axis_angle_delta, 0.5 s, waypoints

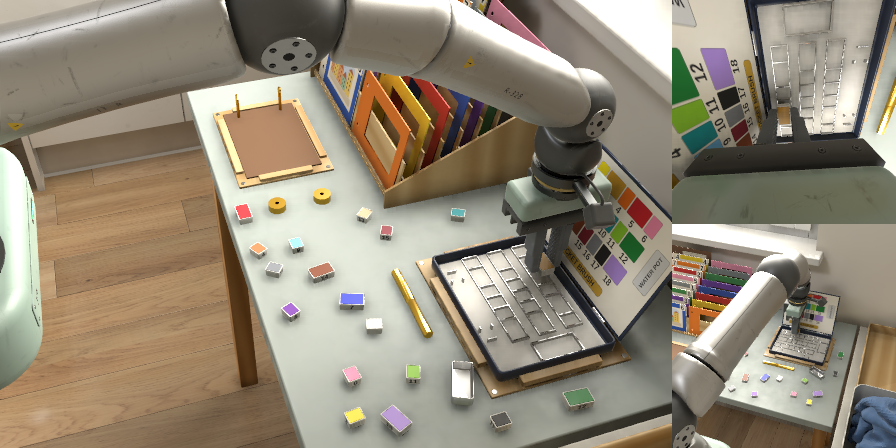R 720 -59 40, 2 0 -100, -100 0 -2, 18. Base. Camera 265 -644 726, 23 71 -67, 95 -30 0

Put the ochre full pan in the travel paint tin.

position: -0.2 0.0 -0.6; rotation: -0.25 -0.60 -0.76 0.1; gripper: 1.6
base: 0.0 0.0 0.0
